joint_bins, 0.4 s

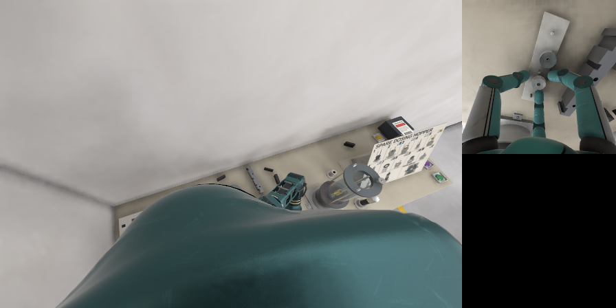R joints 67 21 45 -31 -92 -47, 157 -332 782, 0 0 -100, 97 -24 0, 37, tips 0 -27 153, 23 13 152, -24 14 152. Torso joints 825. Base. Head -20 62. Camera 91 -23 1700, 44 -16 -88, -34 -94 0

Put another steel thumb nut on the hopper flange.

128 129 126 128 129 129 59 128 130 128 126 127 128 130 127 128 128 128 128 128 128 128
